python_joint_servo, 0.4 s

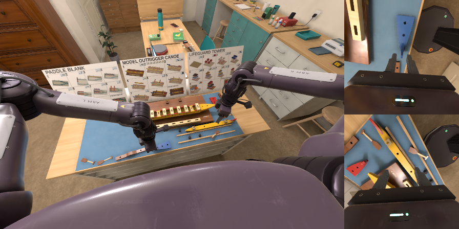R joints 103 70 -120 109 -72 -2 68, 416 -348 128, 0 0 -100, -86 51 0, 68. L joints 93 19 -119 115 -63 -9 -81, 337 49 77, 0 0 -100, -100 -9 0, 26. Torso joints 786. Base. Camera 124 -16 683, 53 -11 -84, -20 -98 0
right.servo_j([1.797, 1.223, -2.094, 1.906, -1.249, -0.028, 1.193])
right.gripper.move(0.068)
left.servo_j([1.620, 0.323, -2.076, 2.005, -1.099, -0.162, -1.415])
left.gripper.move(0.026)
torso.move(0.786)
base.move(0.000, 0.000, 0.000)

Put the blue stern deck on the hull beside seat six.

left.servo_j([1.565, 0.308, -2.115, 1.958, -1.057, -0.208, -1.449])
